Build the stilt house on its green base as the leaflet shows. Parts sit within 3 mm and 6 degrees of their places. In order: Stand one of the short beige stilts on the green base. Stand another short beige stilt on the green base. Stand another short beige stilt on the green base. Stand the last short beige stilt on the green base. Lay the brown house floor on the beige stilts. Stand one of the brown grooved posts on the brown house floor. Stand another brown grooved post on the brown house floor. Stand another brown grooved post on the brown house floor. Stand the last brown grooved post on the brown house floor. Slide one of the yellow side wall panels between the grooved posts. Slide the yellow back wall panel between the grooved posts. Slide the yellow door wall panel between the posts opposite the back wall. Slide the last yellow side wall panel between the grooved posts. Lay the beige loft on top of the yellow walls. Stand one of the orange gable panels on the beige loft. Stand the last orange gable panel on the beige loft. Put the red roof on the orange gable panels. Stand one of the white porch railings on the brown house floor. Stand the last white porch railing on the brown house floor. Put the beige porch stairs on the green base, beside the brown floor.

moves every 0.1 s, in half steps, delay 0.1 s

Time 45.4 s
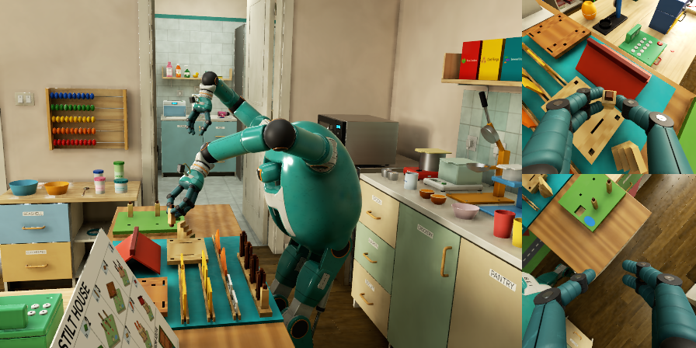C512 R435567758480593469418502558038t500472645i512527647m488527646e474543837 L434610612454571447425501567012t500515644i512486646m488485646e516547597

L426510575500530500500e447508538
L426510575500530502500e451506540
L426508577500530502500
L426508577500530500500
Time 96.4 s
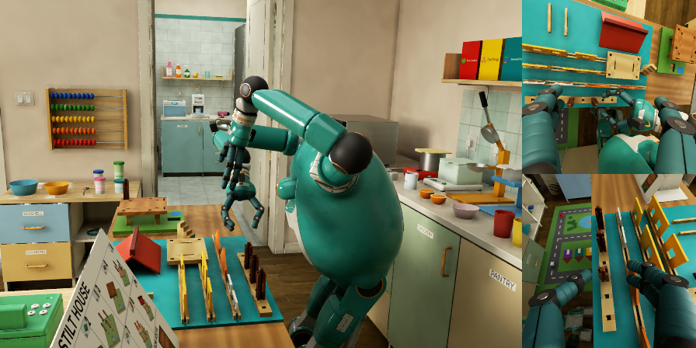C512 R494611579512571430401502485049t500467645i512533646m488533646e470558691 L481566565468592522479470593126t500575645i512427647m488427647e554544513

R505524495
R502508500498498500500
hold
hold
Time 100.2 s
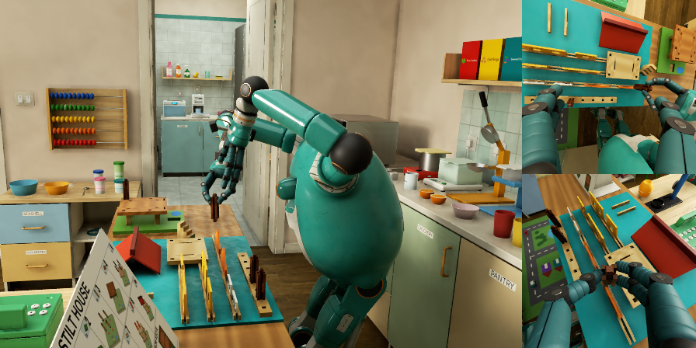C512 R467601612481571432404501528014t500485644i512516646m488516646e472550723 L481566565468592522479470593126t500575645i512427647m488427647e554545513

R433502585500532500500
R431504586502532500500
R431500586502532500500
R433498583500532500500
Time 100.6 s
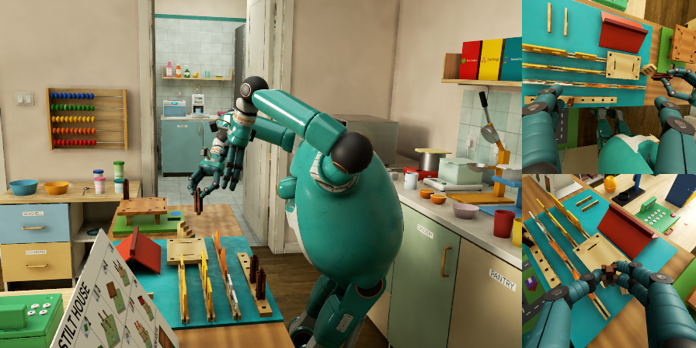C512 R452602631466571439413501550014t500485644i512516646m488516646e477550739 L481566565468592522479470593126t500575645i512427647m488427647e554544513

R433496583500534502500e528496549
R433496585500534502500e528492543
R433494583500532500500
R433494583500532500500t500514494i500488495m500487495
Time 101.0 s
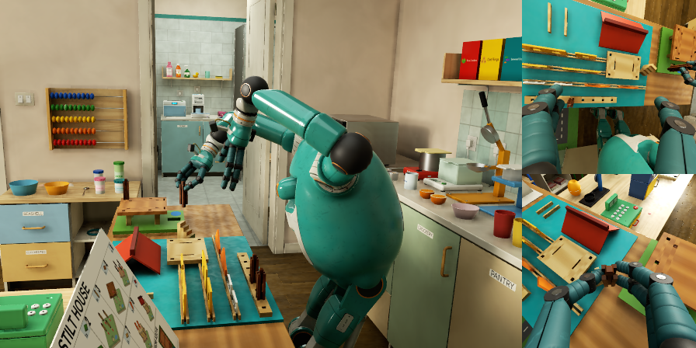C512 R437601650451571449428501570014t500485644i512516646m488516646e484550750 L481566565468592522479470593126t500575645i512427647m488427647e554544513

R431494584500532500500t500513495i500489496
R431496586500532500500
R431494584500532500500m500488496e516496517
R431494586502534500500e513496513
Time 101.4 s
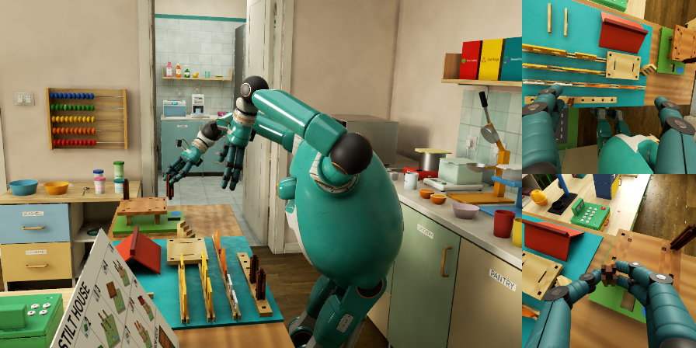C512 R422600669441571462447501585014t500484645i512516646m488516646e489550757 L481566565468592522479470593126t500575645i512427647m488427647e554545513

R431492584502534502500e508498508
R431496584500532502500e506502507
R436506578500530500500e500504502
R442514569500528500500
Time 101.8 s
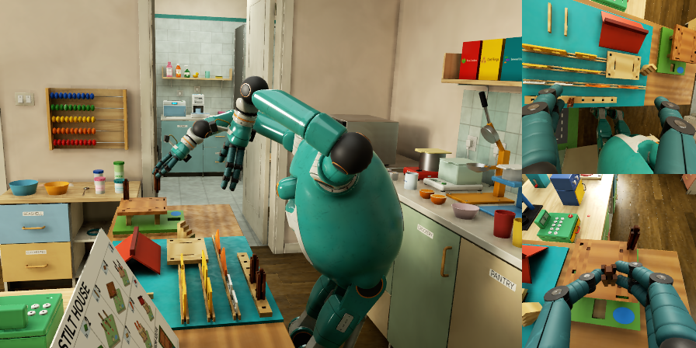C512 R407599688433571478469500595014t500484645i512516646m488516646e491550759 L481566565468592522479470593126t500575645i512427647m488427647e554544513

R463530543500518500500
R484536518500508500500
R497524503t500515494i500488496m500487495
R500508500
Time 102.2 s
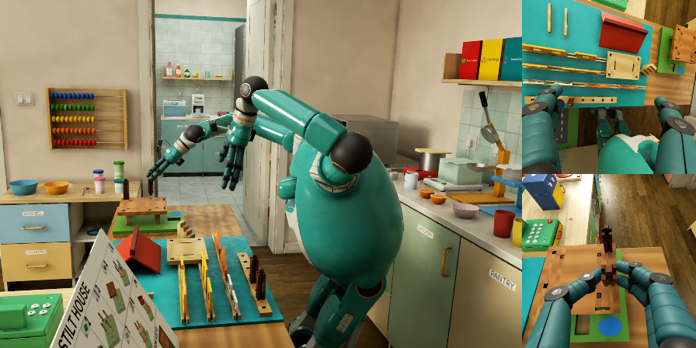C512 R401605696432572486480501598014t500484645i512516646m488516646e490553759 L480566565468592522479470593126t500575645i512427647m488427647e554544513

R500500500500500502500
Rt500515493
hold
hold
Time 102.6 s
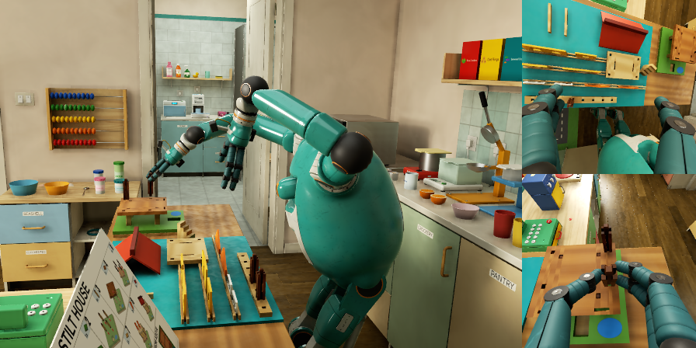C512 R400605696431571486480500598014t500484645i512516646m488516646e490553759 L481566565468592522479470593126t500575645i512427647m488427647e554544513

hold
hold
R502500500
hold
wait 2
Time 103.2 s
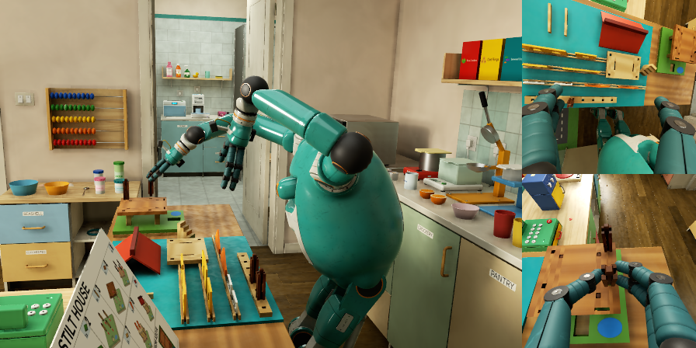C512 R401605696431571486480500598014t500485645i512516646m488516646e490553759 L481566565468592522479470593126t500575645i512427647m488427647e554544513

R500502498502502500500
R499506496504504499500
R499508496506504499500
R499510496
R499510496504502499500
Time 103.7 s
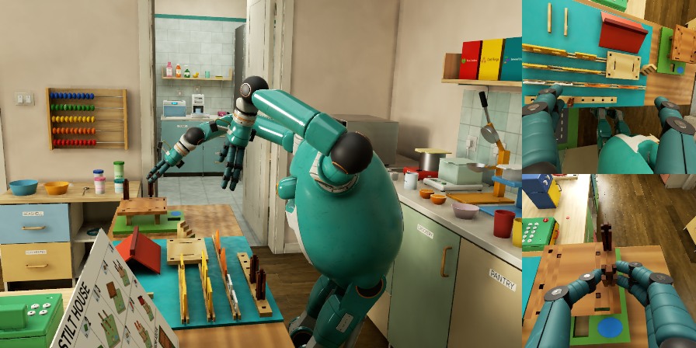C512 R401607695431572489482498598014t500485645i512516646m488516646e489553758 L481566565468592522479470593126t500575645i512427647m488427647e554544513

R500512500
R500512500500500500500
R500512500
R500512500
